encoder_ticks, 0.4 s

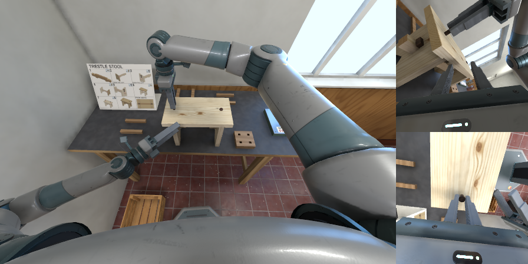R joints 89 3 -86 76 89 -94 -11, 626 85 252, -2 -1 -100, -99 10 2, 18. L joints 19 54 -60 133 135 19 156, 498 72 226, 66 -75 0, -26 -23 94, 50. Torso joints 834. Base. Head -4 54. Camera 129 -3 699, 58 -4 -81, -7 -100 0
3060,2078,1068,2917,3057,974,1927,18,2268,2659,1364,3565,3582,2267,3825,50,834,0,0,2048,2003,2662

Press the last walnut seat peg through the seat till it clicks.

3049,2078,1063,2917,3047,982,1927,29,2268,2660,1364,3565,3582,2267,3826,50,834,0,0,2048,2003,2662
